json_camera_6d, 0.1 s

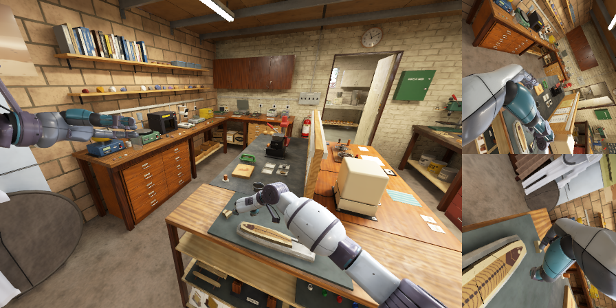R 70 303 852, 2 59 81, -100 -3 5, 34, tips 21 20 153, 21 96 154, 9 54 93. L -272 -74 449, 88 -5 47, 47 -1 -88, 119, tips 21 14 152, 30 -130 154, 6 -130 154. Camera 700, 0 -92 -39
{"right": {"position": [0.070, 0.303, 0.852], "rotation": [-0.058, 0.806, -0.590, -0.998, -0.033, 0.053], "gripper": 0.034, "thumb": [0.021, 0.020, 0.153], "index": [0.021, 0.096, 0.154], "middle": [0.009, 0.054, 0.093]}, "left": {"position": [-0.272, -0.074, 0.449], "rotation": [-0.043, -0.999, -0.017, 0.471, -0.005, -0.882], "gripper": 0.119, "thumb": [0.021, 0.014, 0.152], "index": [0.030, -0.130, 0.154], "middle": [0.006, -0.130, 0.154]}}

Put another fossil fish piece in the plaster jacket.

{"right": {"position": [0.020, 0.290, 0.881], "rotation": [-0.318, 0.776, -0.545, -0.933, -0.154, 0.325], "gripper": 0.034, "thumb": [0.022, 0.021, 0.153], "index": [0.021, 0.096, 0.154], "middle": [0.009, 0.054, 0.093]}, "left": {"position": [-0.273, -0.074, 0.449], "rotation": [-0.044, -0.999, -0.017, 0.470, -0.005, -0.883], "gripper": 0.119, "thumb": [0.021, 0.013, 0.152], "index": [0.030, -0.130, 0.154], "middle": [0.006, -0.130, 0.154]}}
